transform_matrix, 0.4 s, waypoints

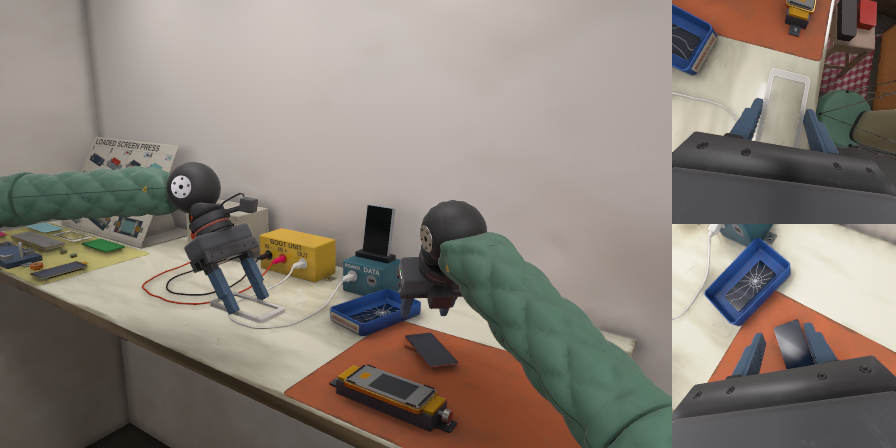R 800 186 934, 27 54 -80, 89 -45 0, 55. L 550 342 950, 20 -52 -83, -93 -37 0, 58. Camera 234 -439 1297, 51 82 -25, 85 -53 0
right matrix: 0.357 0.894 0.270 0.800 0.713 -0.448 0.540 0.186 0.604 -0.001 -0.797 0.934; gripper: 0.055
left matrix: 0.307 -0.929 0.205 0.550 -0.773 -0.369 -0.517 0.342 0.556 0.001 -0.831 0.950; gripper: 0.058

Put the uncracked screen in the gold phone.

right matrix: 0.254 0.947 0.195 0.798 0.753 -0.321 0.574 0.165 0.607 0.001 -0.795 0.900
left matrix: 0.307 -0.930 0.205 0.550 -0.772 -0.369 -0.517 0.342 0.556 0.001 -0.831 0.950; gripper: 0.048
